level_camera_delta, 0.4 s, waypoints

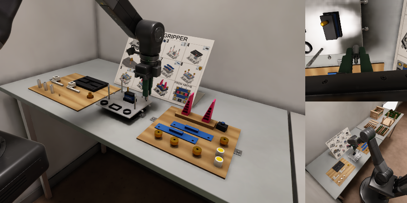R 2 330 685, 0 100 0, 51 0 86, 13. Base. Camera 399, 3 47 88, 100 -7 0

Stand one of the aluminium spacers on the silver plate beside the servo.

R500508500500499499487 B500500500
